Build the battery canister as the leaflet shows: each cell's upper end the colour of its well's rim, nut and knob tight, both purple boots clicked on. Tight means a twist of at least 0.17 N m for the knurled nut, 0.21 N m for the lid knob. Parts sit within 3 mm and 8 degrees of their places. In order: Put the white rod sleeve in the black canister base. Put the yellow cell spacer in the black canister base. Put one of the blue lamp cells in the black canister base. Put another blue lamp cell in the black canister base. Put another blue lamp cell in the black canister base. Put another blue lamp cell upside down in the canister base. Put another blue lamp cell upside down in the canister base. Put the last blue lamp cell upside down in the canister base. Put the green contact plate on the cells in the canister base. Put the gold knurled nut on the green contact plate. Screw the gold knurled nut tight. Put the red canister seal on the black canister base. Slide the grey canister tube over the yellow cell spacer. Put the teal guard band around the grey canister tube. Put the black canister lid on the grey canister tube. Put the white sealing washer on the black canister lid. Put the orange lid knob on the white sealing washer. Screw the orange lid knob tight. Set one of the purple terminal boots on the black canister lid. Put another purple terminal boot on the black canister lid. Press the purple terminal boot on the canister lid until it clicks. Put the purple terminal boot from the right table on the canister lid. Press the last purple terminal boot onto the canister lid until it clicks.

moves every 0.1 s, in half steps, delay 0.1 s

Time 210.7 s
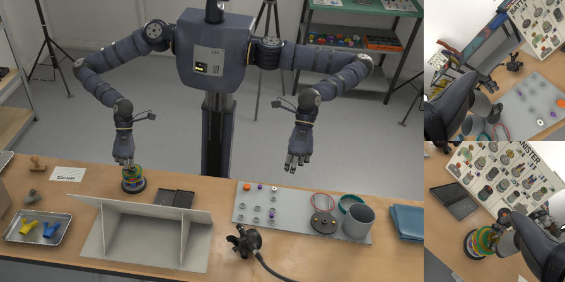C541 R432754499501600500501500400014t514532624i523563625m504559625r490543556l478542551e376703584 L572721473500600500527500596031t515476625i524430626m506430625r490460566l479461559e639672550

hold
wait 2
R499500499500500500500
Rt502533485i497480492
hold
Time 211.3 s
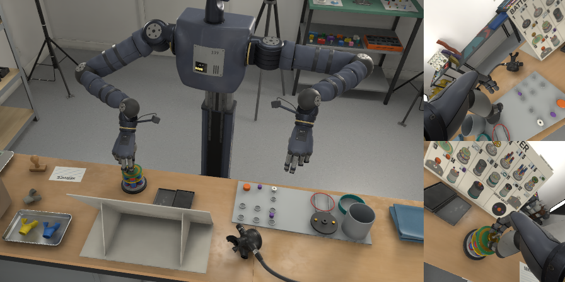C541 R432754499501600500487500401014t514532624i523563625m504559625r490543556l478542551e378706582 L572721473500600500527500596031t515476625i524430626m506430625r490460566l479461559e639672550

hold
Rt501521493i498488496m501490496
Rt500504499i499498499m500498499
Rt500499500i500501500m500501500
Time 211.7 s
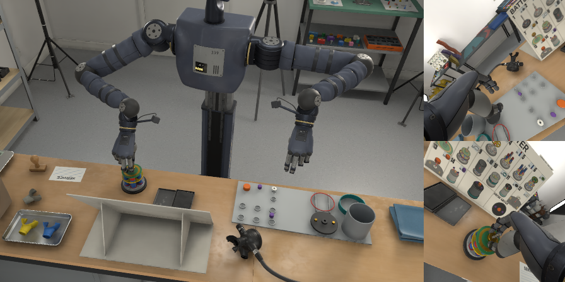C541 R432754499501600500486500401014t514532624i524562625m504560625r490543556l478542551e378706582 L572721473500600500527500596031t515476625i524430626m506430625r490460566l479461559e639672550

Rt500498500i500503500m500502500
Rt500497500i500504500m500503500
Rt500495500i499506500m500506500r500499501l500499501
Rt501496500m501506500r500497503
